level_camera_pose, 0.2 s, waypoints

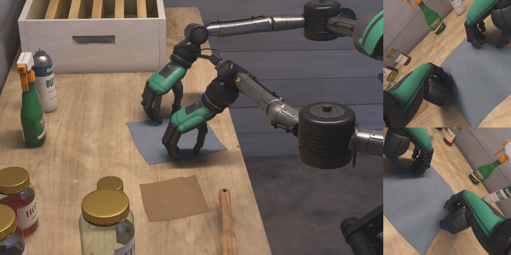R -49 769 1331, 0 100 1, -79 1 -61, 32, tips 15 23 124, 21 70 125, 4 70 125, -12 71 122, -28 73 109. L 4 770 1177, 0 100 1, 100 0 7, 32, tips 15 -24 124, 21 -70 125, 4 -70 125, -12 -71 122, -27 -73 109. Camera 1664, 1 52 86, 100 -2 0
R488692583500600501421501439032t500500500i500500500m500500500r500500500l500500500 L501692544500600501600500507032t500500500i500500500m500500500r500500500l500500500

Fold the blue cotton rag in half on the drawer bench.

R488693583501600501421501439032i500499500m500500501r500501500 L501693544501600501600499507032t500501500i500501500r500499500
